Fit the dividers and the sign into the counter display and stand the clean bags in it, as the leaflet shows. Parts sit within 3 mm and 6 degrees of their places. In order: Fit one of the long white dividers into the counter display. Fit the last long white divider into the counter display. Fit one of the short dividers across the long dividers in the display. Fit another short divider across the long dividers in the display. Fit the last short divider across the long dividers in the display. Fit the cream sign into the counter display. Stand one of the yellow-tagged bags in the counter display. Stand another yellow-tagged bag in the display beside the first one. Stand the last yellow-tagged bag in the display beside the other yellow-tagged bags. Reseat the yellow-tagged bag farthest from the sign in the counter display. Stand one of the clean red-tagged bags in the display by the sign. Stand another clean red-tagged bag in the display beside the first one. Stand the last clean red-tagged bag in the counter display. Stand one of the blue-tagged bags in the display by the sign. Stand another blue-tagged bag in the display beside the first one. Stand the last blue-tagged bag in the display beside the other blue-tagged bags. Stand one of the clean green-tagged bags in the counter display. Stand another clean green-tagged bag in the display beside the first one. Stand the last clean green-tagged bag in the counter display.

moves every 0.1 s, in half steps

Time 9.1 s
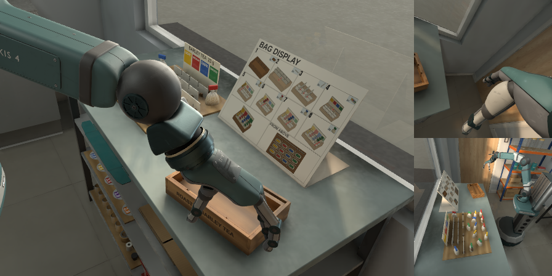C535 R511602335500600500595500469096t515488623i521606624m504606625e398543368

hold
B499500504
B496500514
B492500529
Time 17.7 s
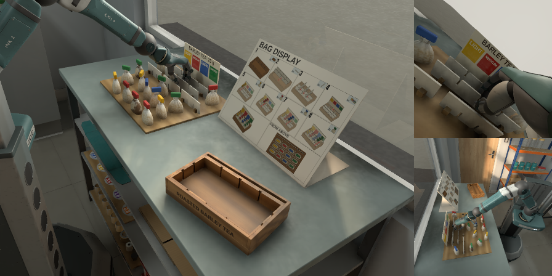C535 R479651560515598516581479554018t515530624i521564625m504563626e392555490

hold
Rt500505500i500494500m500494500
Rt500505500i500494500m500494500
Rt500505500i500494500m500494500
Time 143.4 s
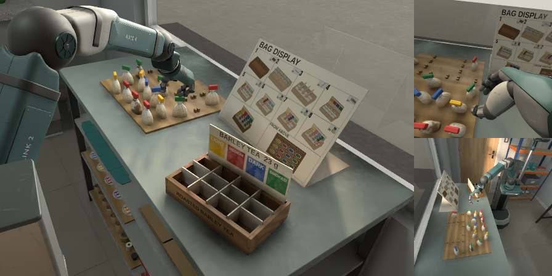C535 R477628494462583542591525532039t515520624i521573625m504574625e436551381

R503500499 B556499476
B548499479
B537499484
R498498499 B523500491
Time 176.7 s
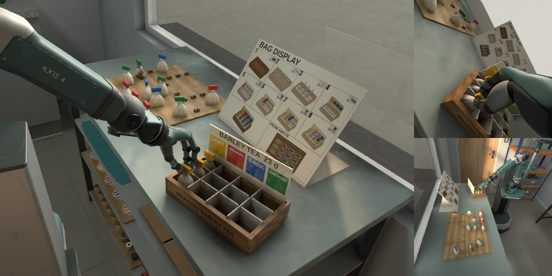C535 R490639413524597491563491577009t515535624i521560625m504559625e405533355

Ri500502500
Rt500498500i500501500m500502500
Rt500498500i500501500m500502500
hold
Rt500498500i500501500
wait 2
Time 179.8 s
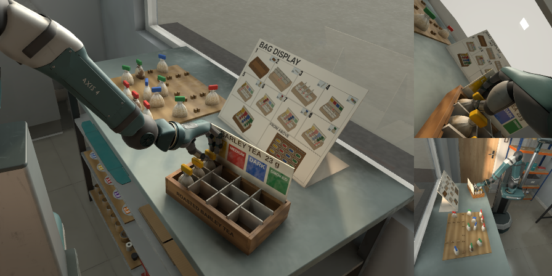C535 R505638427544588515562458566015t515532624i521562626m504562625e421535366

hold
Ri500494499m500495500
Rt500502500i500498499m500500499
R500502500t501506498i500496498m500499499
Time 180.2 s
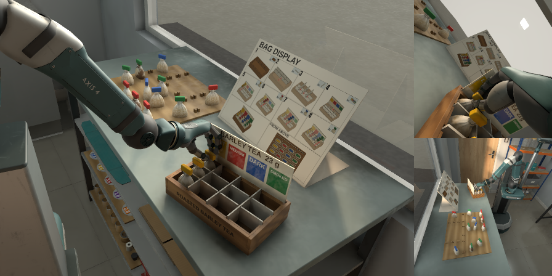C535 R506638427544588515563458566010t515533625i521558626m504559625e421535366

Rt501510497i499494498m500498499
Rt501511497m500497499
Ri499493498m500496499
hold
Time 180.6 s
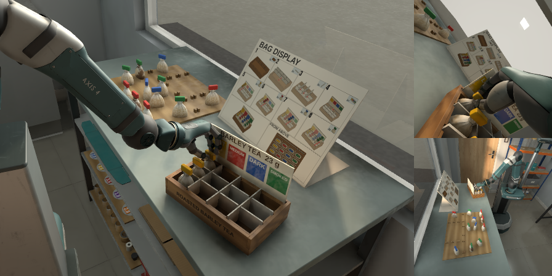C535 R505638427544588515563458566009t515534624i521557626m504559625e421535366

Rt501510497
hold
R500494500
R500482500
R501472498
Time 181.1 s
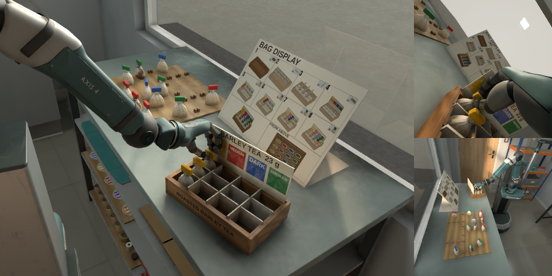C535 R505638427544589514563458566008t515534624i521557626m504558625e419535365

R501466498
R500466500
R500466500
R496468498499500502500
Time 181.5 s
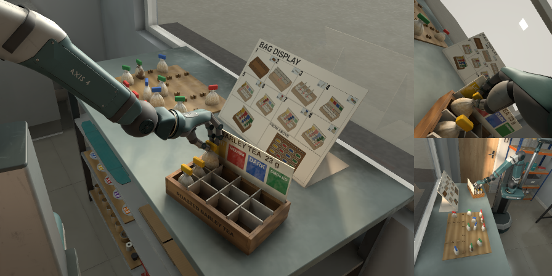C535 R505630427544588515563458566008t515534624i521557625m504558625e414534361

R493468497498500506500
R491474496498500506500
hold
R498498499
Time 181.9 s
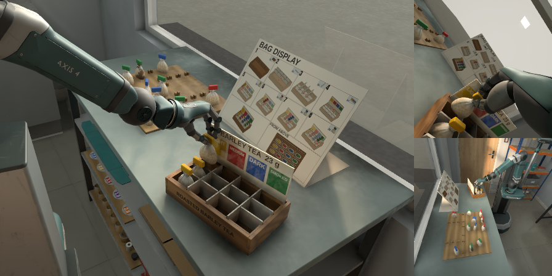C535 R504625426542590513564461566008t515534624i521557625m504558625e409534358

hold
hold
R499506502496496498500
R498514506493494497500
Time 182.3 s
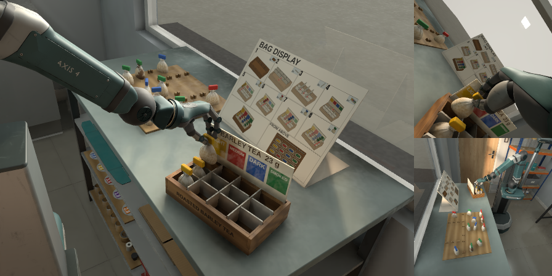C535 R504625427542590513563461567008t515534624i521557625m504558625e410534358

R498526506491492496500
R496536505491494496500
R498544504494496498500
R499544502
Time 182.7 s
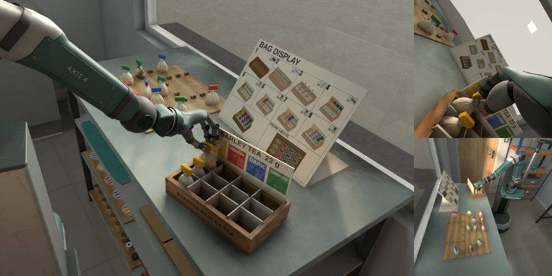C535 R503632427544589510559464572008t515534624i521557625m504558625e414534362

R498538499
R498528499t501508498i500496499m500498499
R500514500t500503499i500499499m500499499
Rt500499500i500501500m500501500
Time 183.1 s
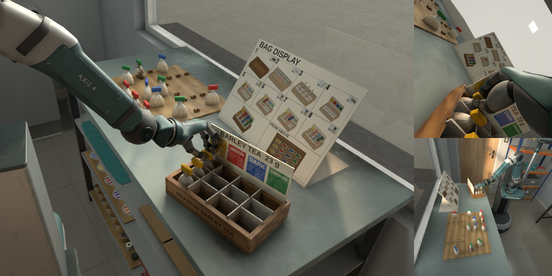C535 R503638427544589510559464572008t515534624i521557626m504558625e419535365

Rt500496500i500503500m500503500
Rt500495500i500505500m500505500
hold
Rt500499500i500504500
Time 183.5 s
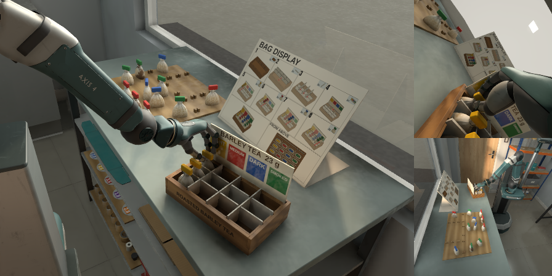C535 R503639427544590509559464572016t515530624i521561625m504562625e419535365

hold
hold
hold
R493484497499500502500t501503500i500498500m501499500
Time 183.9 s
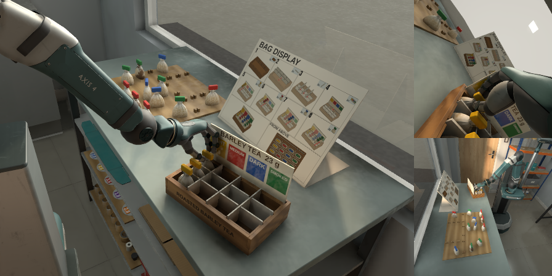C535 R503639427544589509559464572019t515530624i521564626m504564625e419535365

R485468494498500504500t501507498i500495498m501498499
R484462487493502512500t500503500i500498500m500499500
R489468480487504521500t500499500m500499500
R492470477485506526500
